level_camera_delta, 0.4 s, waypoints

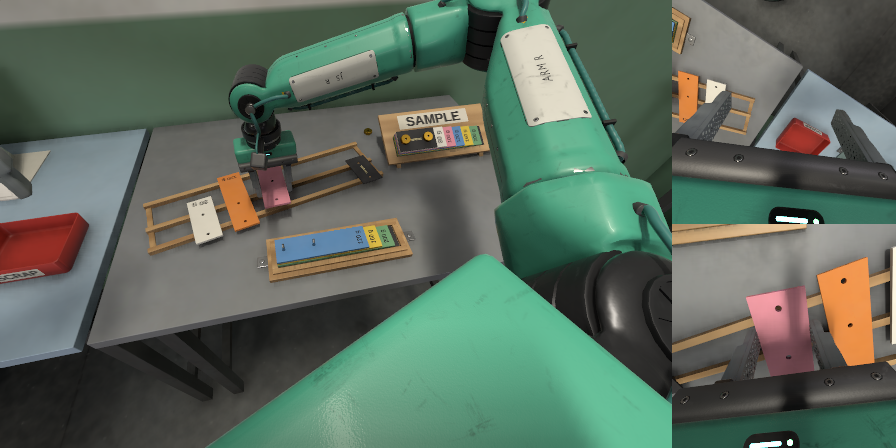R -134 446 469, -1 100 0, -96 -1 -29, 54. L -353 193 175, 0 100 0, -83 0 -56, 110. Base. Camera 512, 0 77 64, 100 0 0

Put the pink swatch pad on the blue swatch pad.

R517487463499553500490 L500500500 B500500500
